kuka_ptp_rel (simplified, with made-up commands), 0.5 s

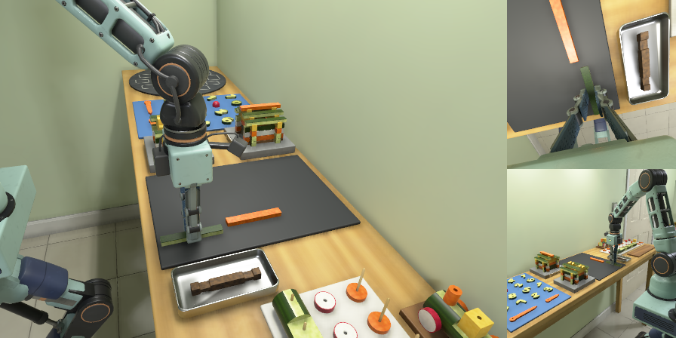R joints 14 15 -11 115 4 50 -27, 416 -166 32, 0 0 -100, 1 -100 0, 16. Torso joints 255. Base. Camera 342 -629 448, 32 79 -53, 94 -35 5

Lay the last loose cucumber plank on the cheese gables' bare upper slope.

PTP_REL {A1 -1.07, A2 -1.53, A3 0.19, A4 -0.32, A5 -0.52, A6 1.80, A7 1.59}
GRIP(13.2)
